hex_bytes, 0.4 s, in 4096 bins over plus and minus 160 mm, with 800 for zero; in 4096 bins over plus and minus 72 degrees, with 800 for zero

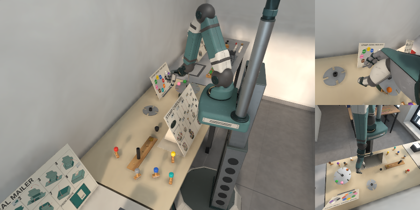R 98 888 1415, -31 95 -3, -21 -3 98, 44, tips 15 17 125, 24 76 126, 6 76 125. Base. Camera 1139, 0 61 79, 100 -1 0

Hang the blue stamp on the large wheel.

C884A197A8927CC5F18A2800800800800800800800800800800800800
